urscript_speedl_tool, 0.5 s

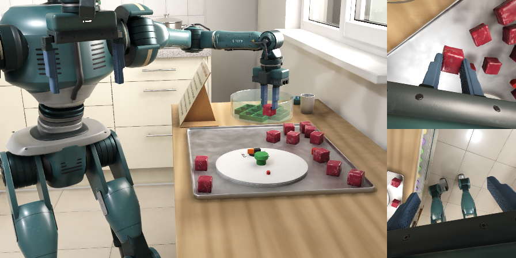R -193 165 789, 0 100 0, -83 0 -56, 110. L 241 388 1418, 0 100 0, 73 0 -68, 29. Base. Camera 492, -1 31 95, 100 2 0

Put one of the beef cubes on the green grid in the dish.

speedl(in_tool([0.000, 0.000, 0.000, 0.00, 0.00, 0.00]), a=5) # right
rq_move(0) # right
speedl(in_tool([0.139, -0.164, -0.030, -0.01, -0.01, -0.14]), a=5) # left
rq_move(189) # left
set_base([0.000, 0.000, 0.000])
